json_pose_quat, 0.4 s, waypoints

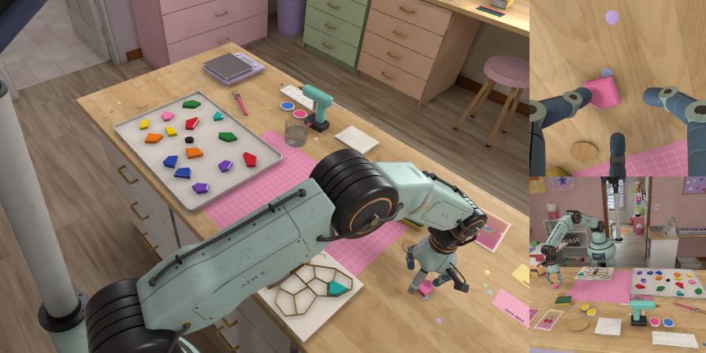R 585 -192 46, 0 0 -100, -59 81 0, 61, tips 0 -39 146, 33 19 147, -33 19 146. Base. Camera -42 -287 891, 48 52 -71, 75 -66 2
{"arm": {"position": [0.585, -0.192, 0.046], "rotation": [0.001, 0.312, -0.950, -0.001], "gripper": 0.061, "thumb": [0.000, -0.039, 0.146], "index": [0.033, 0.019, 0.147], "middle": [-0.033, 0.019, 0.146]}, "base": [0.000, 0.000, 0.000]}

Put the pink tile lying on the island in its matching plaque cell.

{"arm": {"position": [0.603, -0.205, 0.039], "rotation": [-0.001, 0.359, -0.933, 0.000], "thumb": [0.000, -0.040, 0.146], "index": [0.033, 0.020, 0.146], "middle": [-0.034, 0.019, 0.146]}}
